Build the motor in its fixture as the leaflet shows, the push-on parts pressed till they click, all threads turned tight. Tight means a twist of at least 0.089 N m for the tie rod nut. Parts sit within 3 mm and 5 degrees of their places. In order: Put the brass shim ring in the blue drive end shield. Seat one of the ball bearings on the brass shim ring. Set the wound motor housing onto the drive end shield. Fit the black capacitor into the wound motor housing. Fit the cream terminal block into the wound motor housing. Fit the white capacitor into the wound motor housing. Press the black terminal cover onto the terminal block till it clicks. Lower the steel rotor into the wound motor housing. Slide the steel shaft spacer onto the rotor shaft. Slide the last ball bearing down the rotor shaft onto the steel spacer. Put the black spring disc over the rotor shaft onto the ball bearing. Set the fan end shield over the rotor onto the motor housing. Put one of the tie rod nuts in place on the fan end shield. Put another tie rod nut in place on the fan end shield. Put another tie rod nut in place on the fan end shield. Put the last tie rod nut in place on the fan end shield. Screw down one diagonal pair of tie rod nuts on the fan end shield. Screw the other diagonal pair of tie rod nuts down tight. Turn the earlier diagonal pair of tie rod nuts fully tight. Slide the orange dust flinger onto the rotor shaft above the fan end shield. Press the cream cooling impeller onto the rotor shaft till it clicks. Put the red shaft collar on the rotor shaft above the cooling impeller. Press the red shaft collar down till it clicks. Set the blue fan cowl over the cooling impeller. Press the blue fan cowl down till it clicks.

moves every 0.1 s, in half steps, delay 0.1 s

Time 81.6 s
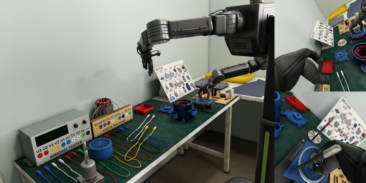C517 R608640632500600500435500576043t513512605i520566605m505569606r492534552l482533547e697576610 L514577589500600500486500401045t513489604i520432605m505432605r492466555l482467550e522513497

R504468500t500501500r500500502
R504476502
Rl500500501
hold
R501498498
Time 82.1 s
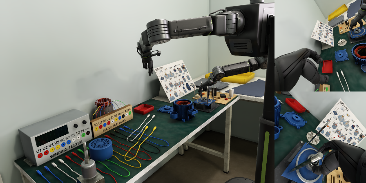C517 R609635632500600500435500576041t513513605i520566605m505566606r492534555l482533550e699575611 L514577589500600500486500401045t513489604i520432605m505432605r492466555l482467550e522513497

hold
Rt500503500i500497500m500497500
Rt500508500i500492500m500491500
Rt500512500i500488500m500487500
Rt500506500i500494500m500494500
Rt501515496i499493498m500493497r500500499l501500499
Rt500501500i500498500m500497500r500500501l501500500
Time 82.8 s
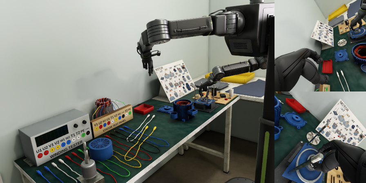C517 R609635632500600500435500576021t513522605i520556605m505556606r492534555l482533550e698575611 L514577589500600500486500401045t513489604i520432605m505432605r492466555l482467550e522513497

Rt500504499i500498500m500497499
Rt502521491i499488496m499488495r500500499l500500499
Rt500498501i500499500m500500501r499500500l499500500
Rt501508498i499496499m500496499r500500499l500500499
R503500499t499488504i501505502m501506503r500500501l500500501
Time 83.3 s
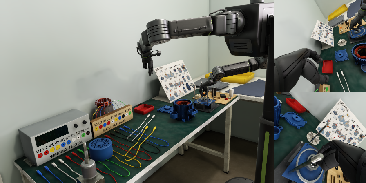C517 R609635632500600500435500576000t514538600i519547603m504546602r492534555l482533549e698575611 L514577589500600500486500401045t513489604i520432605m505432605r492466555l482467550e522513497

R503506499t499493502
R503512499
R503514499
R503512499
R503510499
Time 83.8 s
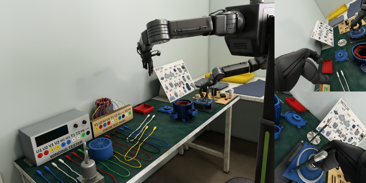C517 R609637632500600500435500576013t512527604i520552605m505552605r492534556l482533550e698575611 L514577589500600500486500401045t513489604i520432605m505432605r492466555l482467550e522513497

R503512499
Rm500501501
R504512500i500501501
Rm500502501
Rt501500501
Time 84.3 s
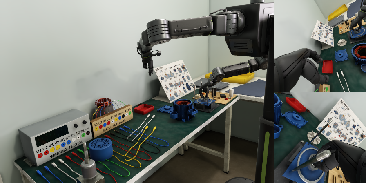C517 R608637632500600500435500576013t512526604i520552605m505551605r492534556l482533550e698575611 L514577589500600500486500401045t513489604i520432605m505432605r492466555l482467550e522513497

hold
R504510500t501499501
Rm500502501
Rm500503501
hold
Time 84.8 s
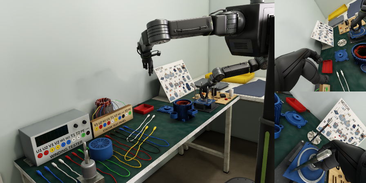C517 R608638632500600500435500576013t512527605i520552605m505552605r492534556l482533550e698575611 L514577589500600500486500401045t513489604i520432605m505432605r492466555l482467550e522513497

Ri500502501m500503502
R504510500498500499500
R504514500494500495500t501498500m500503502
R504516500492500494500
R504518500
R505520498i500503500
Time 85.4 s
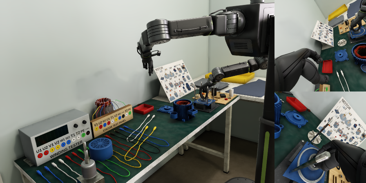C517 R608638632501600499435502576013t512527605i520552606m505552605r492534556l482533550e697575611 L514577589500600500486500401045t513489604i520432605m505432605r492466555l482467550e522513497

R506522496m500504502
R506524496
Rt502498501m501504502
hold
hold
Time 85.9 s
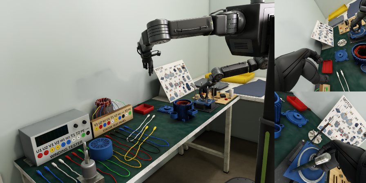C517 R608638632502600497435504576013t512526604i520552605m505552605r492534556l482533550e696575611 L514577589500600500486500401045t513489604i520432605m505432605r492466555l482467550e522513497

hold
Rm501505502
Ri501503501
Rt502497501
hold
Rm500505503
hold
R506522496i501503502
R506524496t502496501
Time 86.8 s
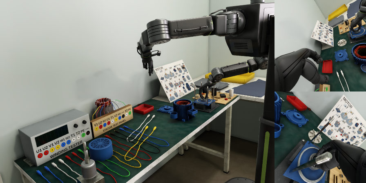C517 R608639632502600497435504576013t512527604i520552605m506552605r492534556l482533550e696575611 L514577589500600500486500401045t513489604i520432605m505432605r492466555l482467550e522513497

R507528495500500500500
R507528495m500505502
R507528495500500500500
Rm500506502
hold
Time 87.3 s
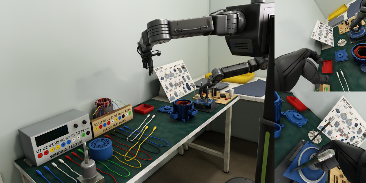C517 R608639632501600498435502576013t513527604i520552606m505552605r492534556l482533550e697576611 L514577589500600500486500401045t513489604i520432605m505432605r492466555l482467550e522513497

Ri501504500
hold
Rt502495501
hold
hold
R506496496t502491501i500508501m500510503e504496506 L518518500503512499500t500501500i500499500
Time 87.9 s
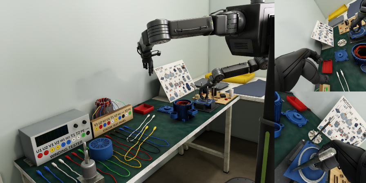C517 R608639632501600498435502576014t513526604i520553605m505553605r492534556l482533550e697576611 L514577589500600500486500401045t513489604i520432605m505432605r492466555l482467550e522513497

R506464496t502484501i500515501m500517502e511488514 L537540498504522495500
R505426498t501481500i500522500m499523501e515482523 L558560495508534493500
R505394498t499490499i500512499m500514498e517476528 L571570492509538491500
R506380496t498497499i500503499m500502498e514474531 L579580488512540490500
R504378495i500497500m500496499e507472532 L582586487512540490500
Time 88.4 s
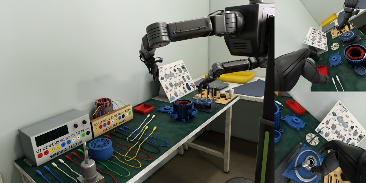C517 R609627632502600497435503576052t514509605i520572605m505574606r492534556l482533550e699573614 L523588589505600503468505406046t513490604i520432605m505432605r492466555l482467550e522516498

R502388496500496500500m500495500e502474532 L585590490514540489500
R497404496499490502500 L584594492513542491500
R487428489498476504500 L583594494515542492500
R479448483496464505500 L581592493514542494500
R473466478495456506500 L578590491516542494500
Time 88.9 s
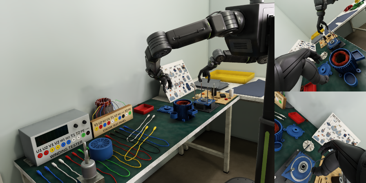C517 R608607631501600497429503570047t513510604i520569605m505569605r492534556l482533550e700568620 L541607587514599510442516420046t513490604i520432605m505432605r492466555l482467550e523527503

R470476474496454507500 L573586491516540494500
R467486473496454509500 L557580492515534496500e521564535
R464492469496454509500 L543570494512526497500
R463500466497454512500 L524546496507516499500
R461504465497454512500
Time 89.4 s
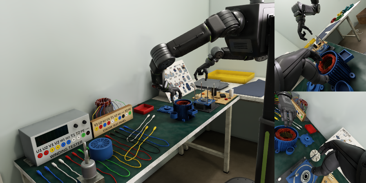C517 R600603625497600494409500543046t513510604i520569605m505568605r492534556l482533550e699565624 L553624586520597516425526440046t513490604i520432605m505432605r492466555l482467550e527541509

R459510465498454513500
R459516462498454513500
R457520461498456513500
R457526461499456511500
R457530461501454512500
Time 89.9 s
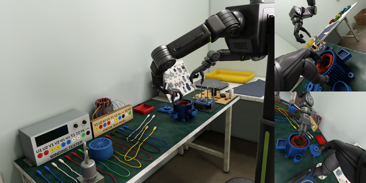C517 R591606617492599490401493510046t513510604i520569605m505568605r492534556l482533550e693564626 L554626586521597516423526441046t513490604i520432605m505432605r492466555l482467550e528543511

R457534461500454513500
R457536461502454514500
R459536462502456514500 L503500499
R460536463502456514500
R462536464504456515500
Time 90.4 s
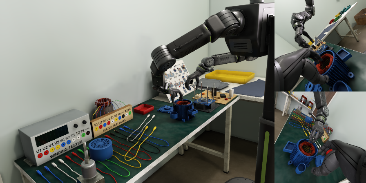C517 R581614609487598487404484477046t513510604i520569605m505568605r492534556l482533550e684563627 L554626586521597516423526441046t513490604i520432605m505432605r492466555l482467550e528543511

R464536465504456515500
R467538466506456516500
R473544469506460516500
R481546475505464513500
R490534484503476508500
